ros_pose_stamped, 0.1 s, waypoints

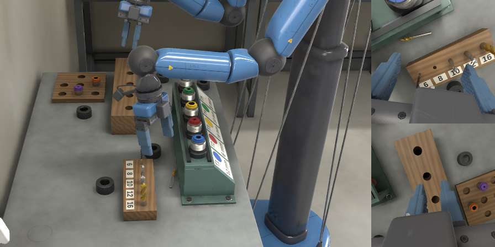R 425 -256 253, 30 17 -94, 81 -56 16, 23. L 519 115 149, -10 17 -98, 87 50 0, 91. Base. Camera 1051 1127 947, -44 -72 -54, -87 50 4
right_pose: {position: {x: 0.4254, y: -0.2564, z: 0.2535}, orientation: {x: -0.867, y: -0.466, z: -0.177, w: 0.003}}
right_gripper: {position: 0.0230}
left_pose: {position: {x: 0.5186, y: 0.1151, z: 0.1487}, orientation: {x: -0.500, y: -0.860, z: -0.051, w: 0.086}}
left_gripper: {position: 0.0909}
base: {forward: 0.0000, left: 0.0000, turn_left: 0.000}

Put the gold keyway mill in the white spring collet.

right_pose: {position: {x: 0.4254, y: -0.2564, z: 0.2534}, orientation: {x: -0.867, y: -0.466, z: -0.175, w: 0.004}}
left_pose: {position: {x: 0.4964, y: 0.1081, z: 0.1138}, orientation: {x: -0.404, y: -0.910, z: -0.040, w: 0.085}}
base: {forward: -0.0001, left: -0.0005, turn_left: 0.000}
